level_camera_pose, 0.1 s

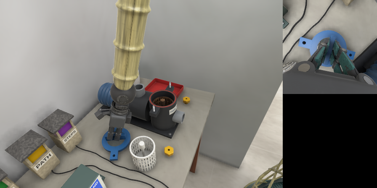R -176 550 441, -34 94 0, -1 0 100, 14. Base. Camera 596, -7 62 78, 99 11 0
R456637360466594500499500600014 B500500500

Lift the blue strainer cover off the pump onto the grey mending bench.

R456638360466594500499500600037
